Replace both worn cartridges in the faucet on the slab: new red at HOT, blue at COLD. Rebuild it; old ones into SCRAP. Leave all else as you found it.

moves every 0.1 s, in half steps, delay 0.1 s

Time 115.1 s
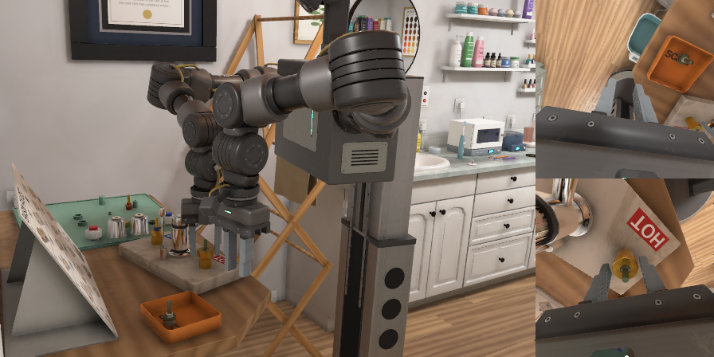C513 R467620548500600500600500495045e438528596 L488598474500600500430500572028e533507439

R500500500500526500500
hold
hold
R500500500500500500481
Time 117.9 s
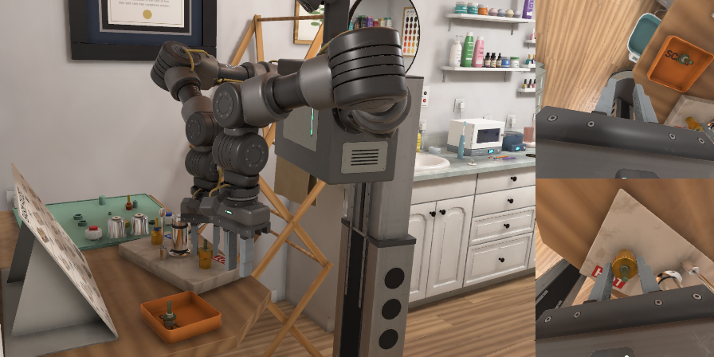C513 R467620548500600500402500480036e443514592 L489598474500600500430500572028e533506439

R500498500500390500500
R500498500500390500500e496506503
R500500500500390500500
R500498500500390500500e500502500
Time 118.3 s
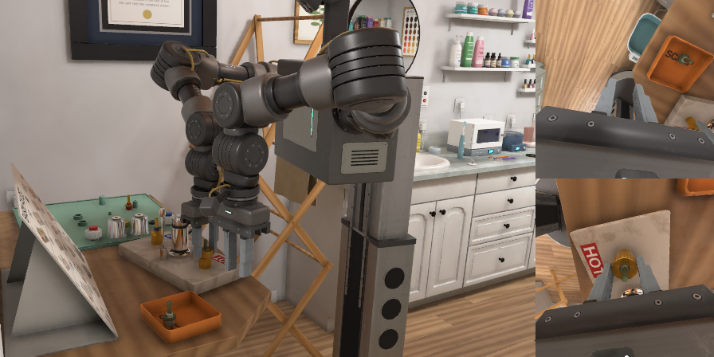C513 R467620548500600500446500416036e443514592 L489598474500600500430500572028e533506439

R500498500500390500500e498500502
R500498500500398500500
R500500500500434500500
R500500500500474500500
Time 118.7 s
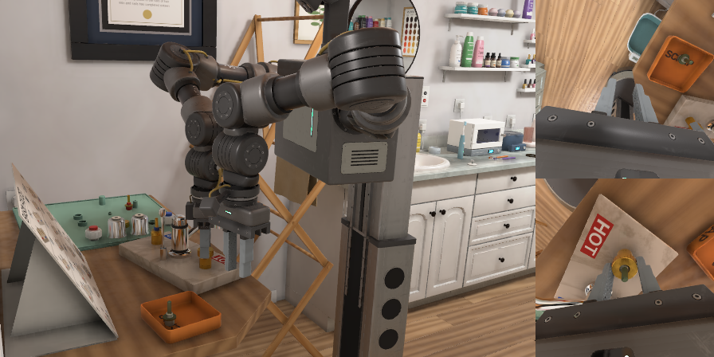C513 R467620548500600500517500402036e443513592 L488598474500600500430500572028e533506439

hold
hold
R500500500500500500510
R500500500500500500509
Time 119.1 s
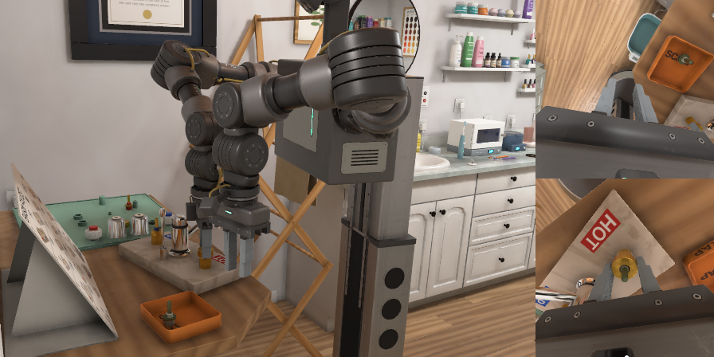C513 R467620548500600500522500402036e443513591 L488598474500600500430500572028e533506439

hold
hold
R500500502500508500500
R500500502500544500500
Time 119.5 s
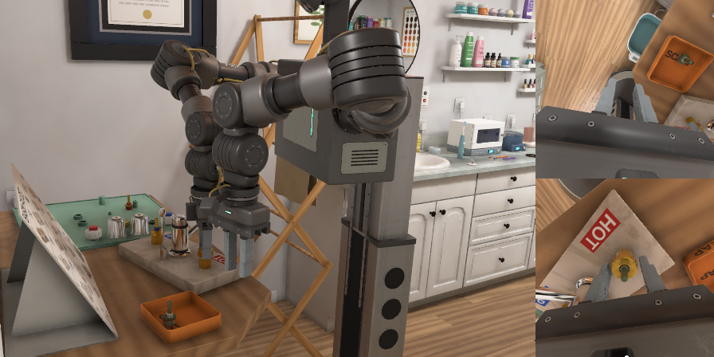C513 R467620548500600500522500402045e443513591 L488598474500600500430500572028e533506439

R500498500500584500500
R500498500500606500500
R500500500500608500500
R500502500500610500500
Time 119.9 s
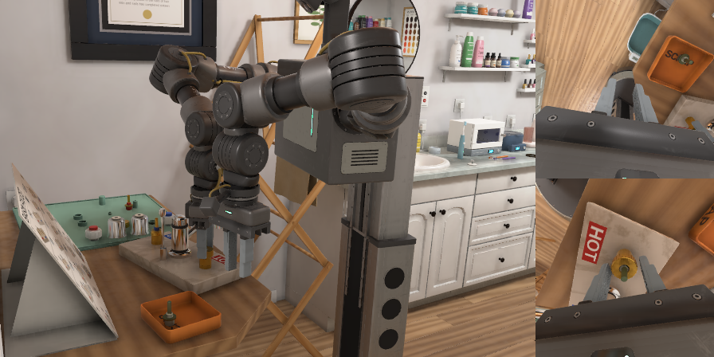C513 R467620548500600500462500407045e441518593 L488598474500600500430500572028e533506439

R500500502500610500500
R500500502500610500500
R500500500500608500500
R500500500500610500500
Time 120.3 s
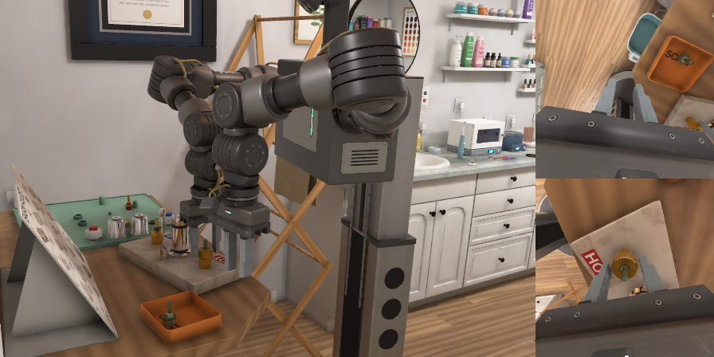C513 R467620548500600500412500453045e439523595 L488598474500600500430500572028e533506439

R500500500500608500500e496512503 Le500498500
R500500500500608500500e500496500
R500500500500610500500
R502500500500608500500e502492498
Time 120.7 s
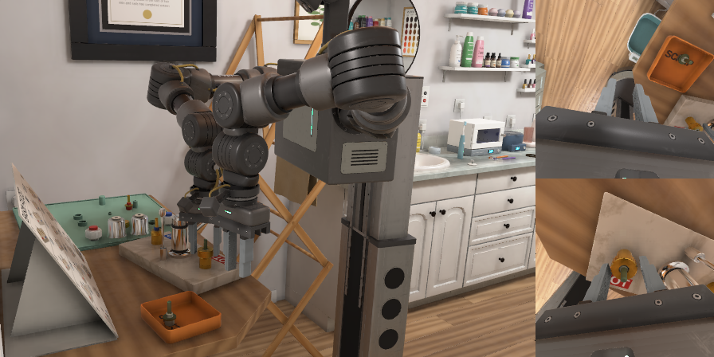C513 R466620548500600500408500540045e438526596 L488598474500600500430500572028e533506439

R500500500500610500500
R500498500500610502500e502500498
R500500502500610500500e502498500
R500500500500608500500
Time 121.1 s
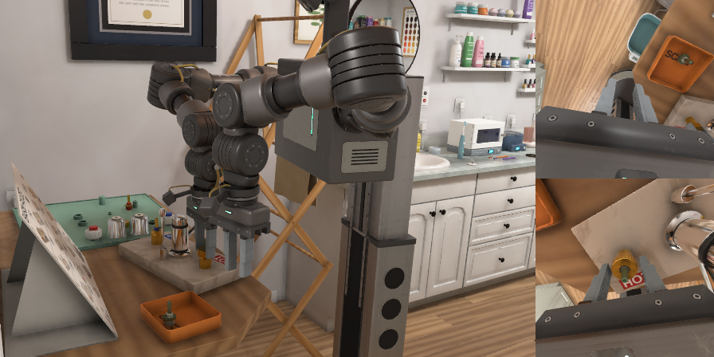C513 R467620548500600500465500594045e439525596 L488598474500600500430500572028e533506439

R500500500500610500500e502494498
R500498500500610500500
R500500502500610500500e500504500 Le496498501
R502502502500608498500e498500502
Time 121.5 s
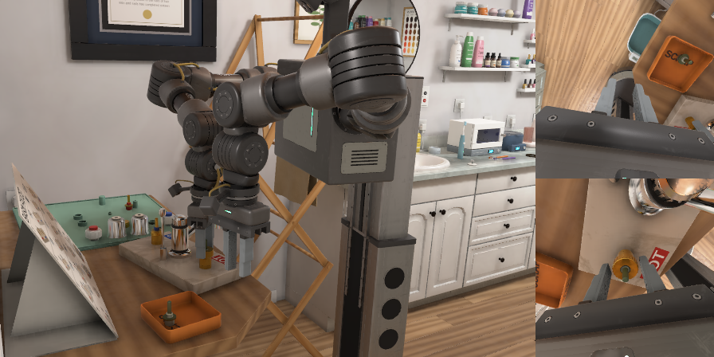C513 R467619548500600500533500594045e439525596 L488598474500600500430500572028e533506439

R498500500500608500500
R500498500502608500500e500492498
R500498500500610500500
R500500500500610500500e500502500 Le498498500
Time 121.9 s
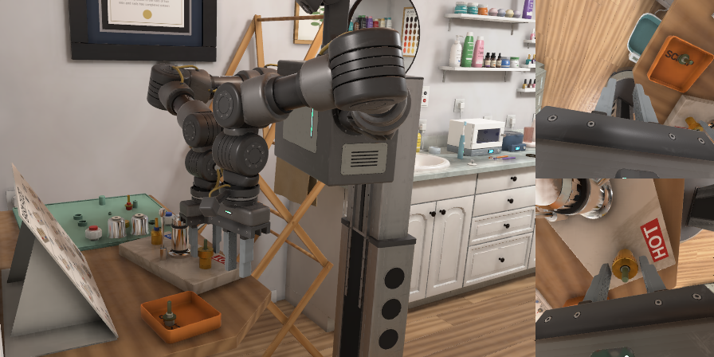C513 R467620548500600500591500542045e439526596 L488598474500600500430500572028e533506439

R502502502500602498500e502496500
R498500500500564500500
R500500500500524500500
hold
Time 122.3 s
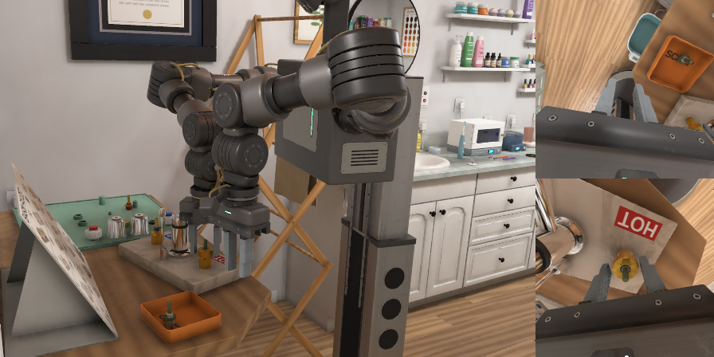C513 R467620548500600500597500477045e439525595 L488598474500600500430500572028e533506439

hold
R500500500500500500481
hold
hold
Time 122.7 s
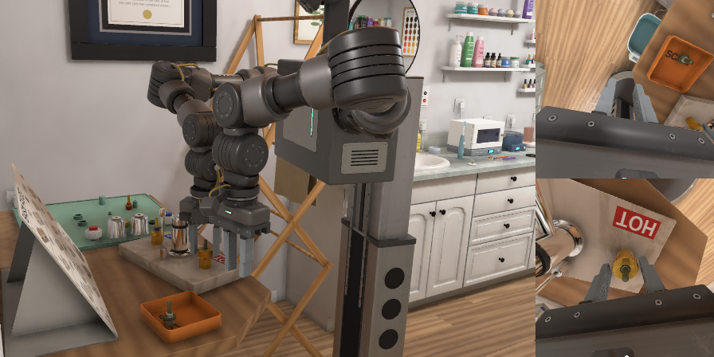C513 R467620548500600500597500475036e439525595 L488598474500600500430500572028e533506439

hold
R498498502500492500500
R498498502500454500500
R498498502500414500500e507474493
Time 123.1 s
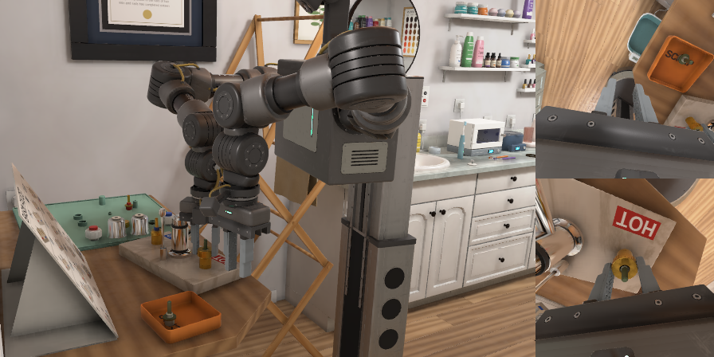C513 R467620548500600500598500480036e439525595 L488598474500600500430500572028e533506439

R498498502500396500500
R498498502500390500500
R498498500500390500500
R498498500500390500500e512470490
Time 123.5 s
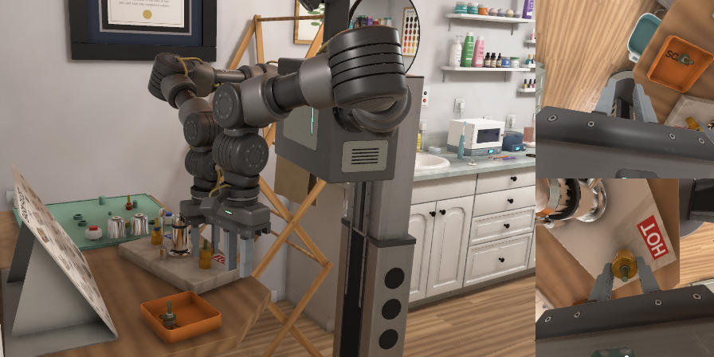C513 R467620548500600500580500560036e440520594 L489598474500600500430500572028e532505439

R498498500500390500500
R498498500500388500500
R498498500498390500500e506484497
R498498500498392500500e502490500
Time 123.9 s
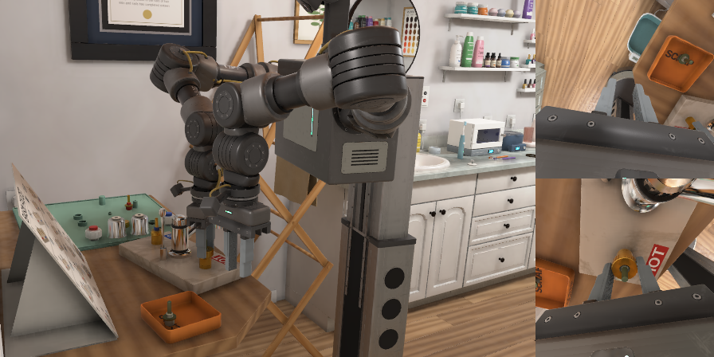C513 R467620548500600500521500598036e442515592 L489598474500600500430500572028e533506439

R498498500500392500500e495502505
R498498500498390500500
R498496500498390500500e498498502
R498496500498390500500e497498505
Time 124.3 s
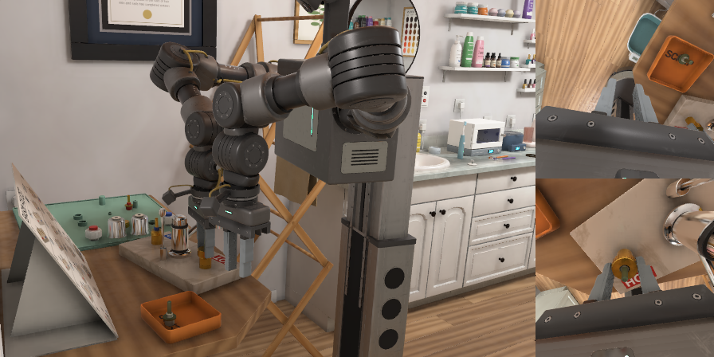C513 R467620548500600500437500578036e443514592 L488598474500600500430500572028e532506439

R498496500498392500500
R498496500498390500500e502496500
R498496500500390500500e498500502
R498496500500392500500e495504505
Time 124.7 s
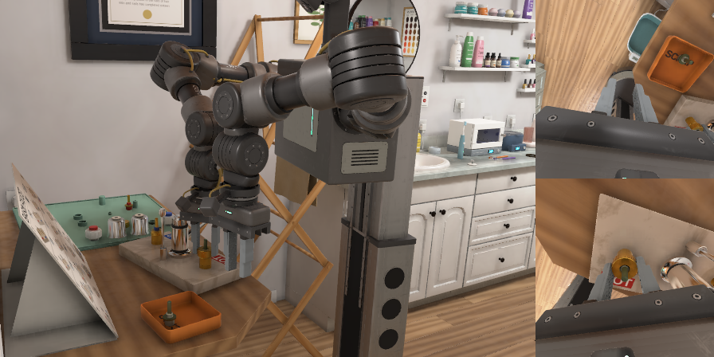C513 R467620548500600500400500510036e443514592 L489598474500600500430500572028e533506439

R498496500500392500500
R498496500500390500500e498498502
R500496500500390500500
R500496500500390500500e498496502
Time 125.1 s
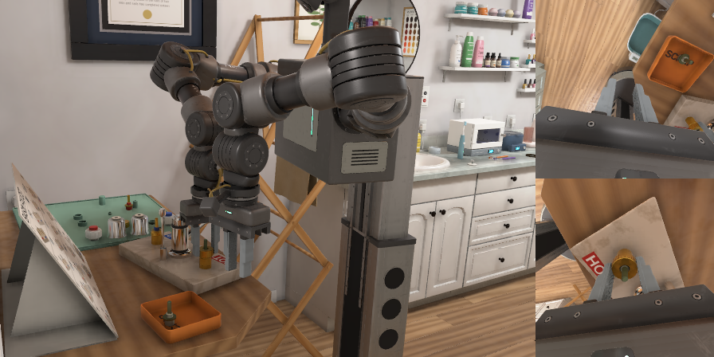C513 R467620548500600500423500436036e443514592 L488598474500600500430500572028e533506439

R500496500500388500500e498496502
R500496500500390500500e498498502
R500496500500392500500e498498502
R500498502500398500500
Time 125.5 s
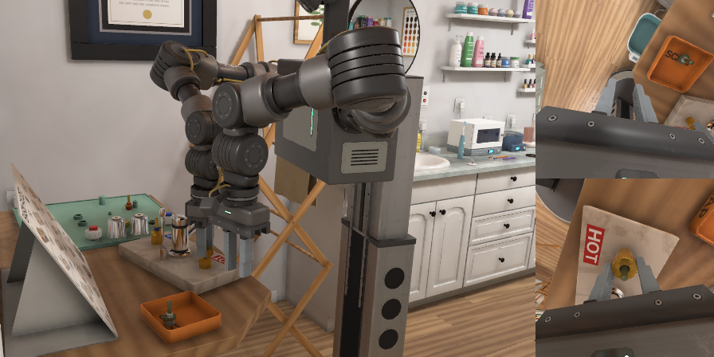C513 R467619548500600500493500400036e443514592 L488598474500600500430500572028e532506439

R500500502500434500500
hold
hold
hold
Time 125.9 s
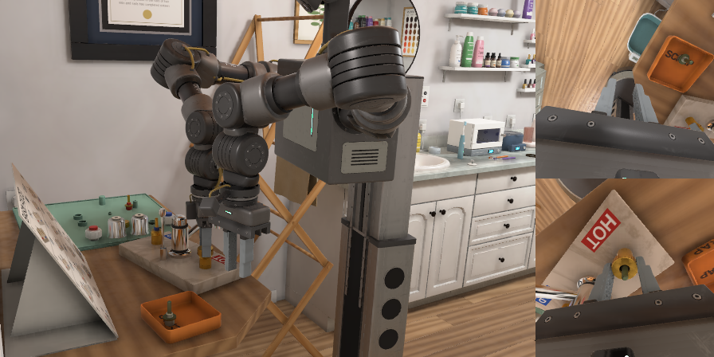C513 R467619548500600500522500402036e443513592 L488598474500600500430500572028e532506439

R500484500500514500500
R500468500500528500500
R500452500500536500500
R499442504500536498500
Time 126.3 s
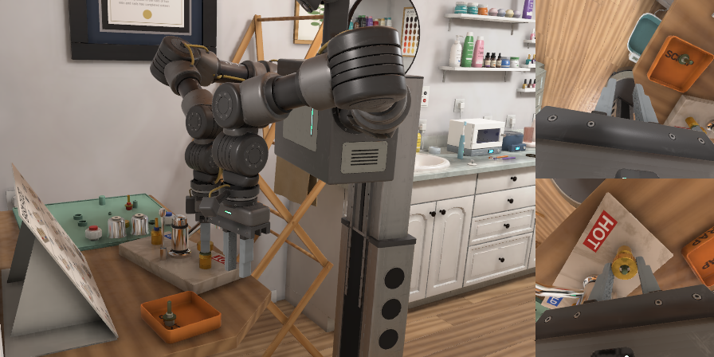C513 R467615548500600500509500400036e443511592 L488598474500600500430500572028e532506439

R492432515500536498500
R481428532502534500500
R465440557502534500500
R452460579500536500500
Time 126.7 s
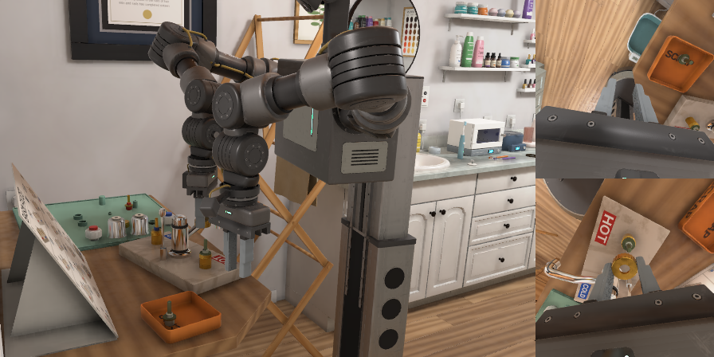C513 R464601552500600500483500401036e441502599 L488598474500600500430500572028e532506439

R444478590500536500500
R443490595500536500500
R443500593502534500500
R445506592502534500500e470500596
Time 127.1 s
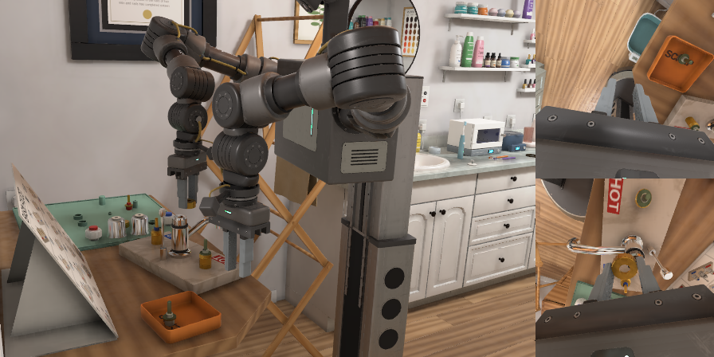C513 R451597573500600499455500411036e430498623 L488598474500600500430500572028e532506439

R445512592502536500500e474504600
R445516592500534500500e478512601
R443522593500534500500e482518600
R445524592500534500500e488520597
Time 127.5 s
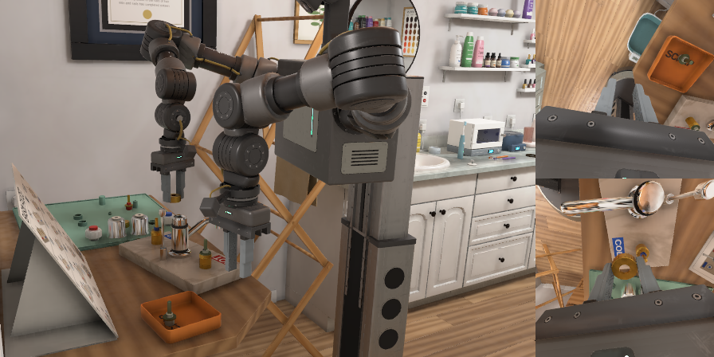C513 R439600593500600500434500425036e425500645 L488598474500600500430500572028e533506439

R446526590500536500500e494524594
R446526588500536500500e499524591
R444528590502536500500
R444528590502534502500
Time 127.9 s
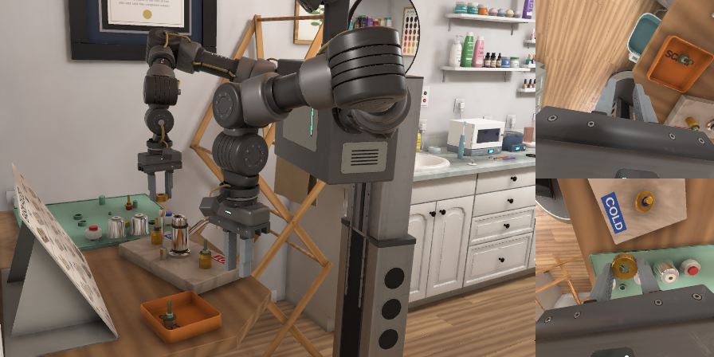C513 R427606612501600500417501445036e425506665 L488598474500600500430500572028e533506439

R445528592500534502500
R446528590500536500500
R446528590500536500500
R446528588500534502500e521536576
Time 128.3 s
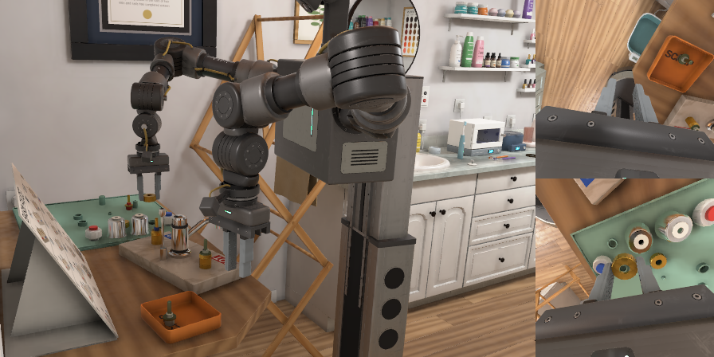C513 R415612631501600500405501468036e428512682 L488598474500600500430500572028e533506439

R447532586500534502500e521538567
R451538583502536500500
R462550563502536500500
R474558539500534502500
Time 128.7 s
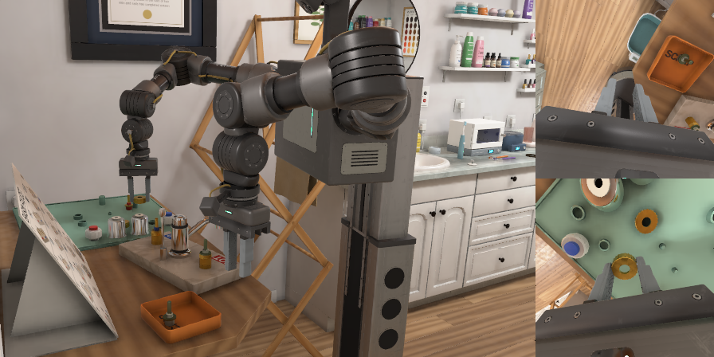C513 R405620648501600500400501493036e431520693 L488598474500600500430500572028e533506439

R489560516500534502500
R497552505500536502500
R502540500500536500500e498544502
R502526500500532500500
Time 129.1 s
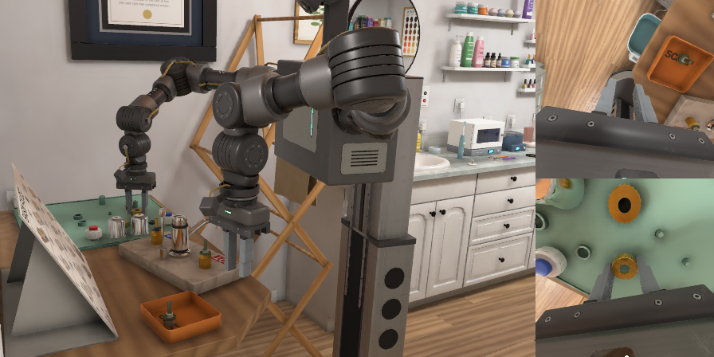C513 R404632650500600500402500519036e431528693 L488598474500600500430500572028e533506439

R502514500500520500500
hold
hold
hold
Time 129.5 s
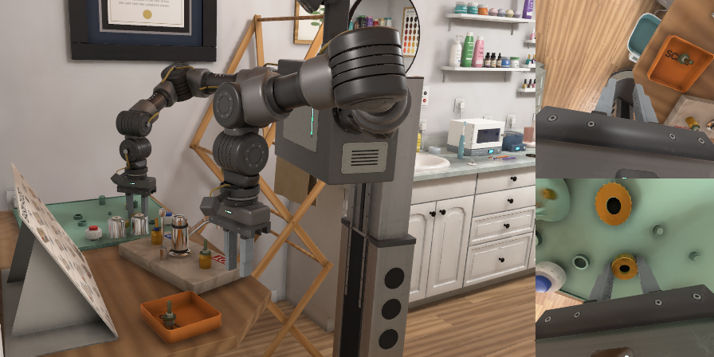C513 R404633650500600500404500528036e431531693 L489598474500600500430500572028e533506439

R500502500500500500518
hold
hold
hold
hold
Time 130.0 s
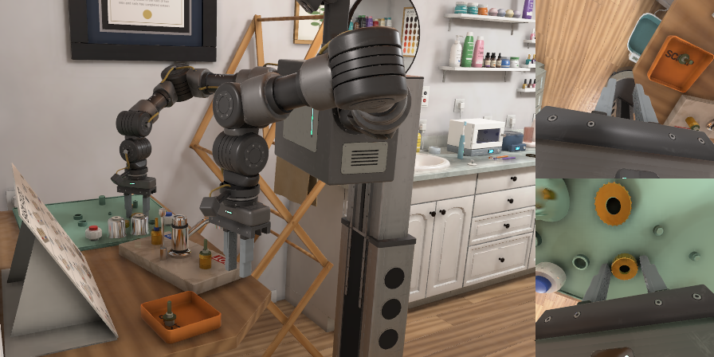C513 R404633650500600500404500528054e431531693 L488598474500600500430500572028e533506439

hold
R500486502500506500500 L498500512
R498462502500516500500 L490502536
R490446516500524500494 L484504560
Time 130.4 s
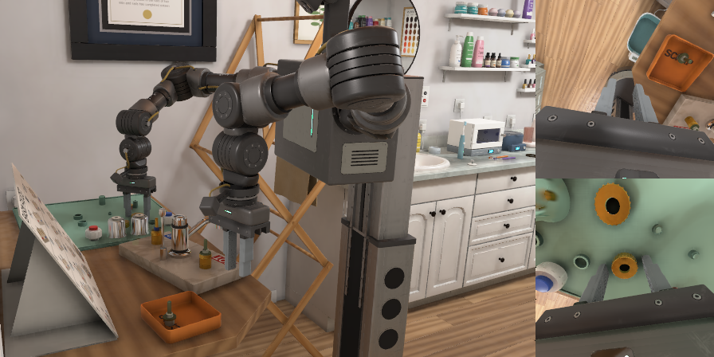C513 R404630650500600500406500533054e431529694 L488598477500600500430500572028e530505440

R480444538500528500500 L480506574
R469452560500528500481 L475506583
R463462571500528500500 L473506592
R462472573500528500493 L471506596e404490559
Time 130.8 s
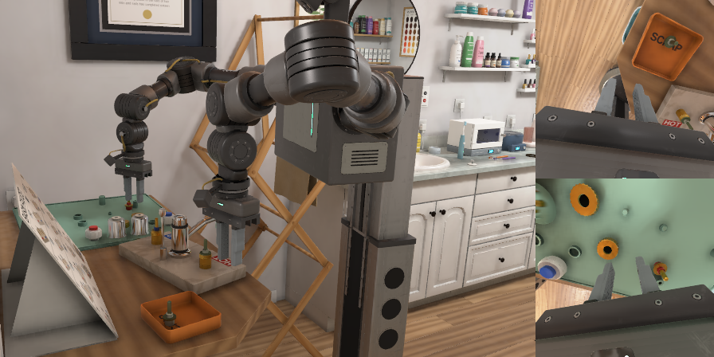C513 R398620661500600500414500551035e435524701 L483599494500600500430500572028e512504448

R465482567500528500500 L472508598e404488569
R470498554500528500500 L472508598e409492574
R480516538500528500500 L474508598e416498577
R488518524502522500500 L472506598
